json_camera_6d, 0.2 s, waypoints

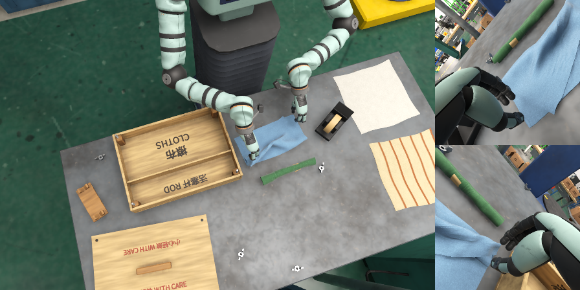R 123 19 1219, -1 32 95, 35 89 -29, 23, tips 13 22 105, 17 57 105, 4 57 105. L 308 -117 1298, -1 32 95, -36 -89 29, 22, tips 13 -22 104, 18 -56 105, 4 -57 105. Base. Camera 2091, 1 -31 -95
{"right": {"position": [0.123, 0.019, 1.219], "rotation": [0.936, -0.333, 0.118, 0.353, 0.888, -0.294], "gripper": 0.023, "thumb": [0.013, 0.022, 0.105], "index": [0.017, 0.057, 0.105], "middle": [0.004, 0.057, 0.105]}, "left": {"position": [0.308, -0.117, 1.298], "rotation": [-0.933, 0.339, -0.123, -0.360, -0.886, 0.292], "gripper": 0.022, "thumb": [0.013, -0.022, 0.104], "index": [0.018, -0.056, 0.105], "middle": [0.004, -0.057, 0.105]}, "base": [0.000, 0.000, 0.000]}

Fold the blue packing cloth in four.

{"right": {"position": [0.115, 0.004, 1.223], "rotation": [0.936, -0.333, 0.118, 0.353, 0.889, -0.291], "gripper": 0.022, "thumb": [0.013, 0.022, 0.104], "index": [0.017, 0.057, 0.105], "middle": [0.004, 0.057, 0.105]}, "left": {"position": [0.308, -0.117, 1.298], "rotation": [-0.933, 0.339, -0.123, -0.360, -0.886, 0.292], "gripper": 0.022, "thumb": [0.013, -0.023, 0.105], "index": [0.018, -0.056, 0.105], "middle": [0.004, -0.057, 0.105]}, "base": [0.000, 0.000, -0.001]}
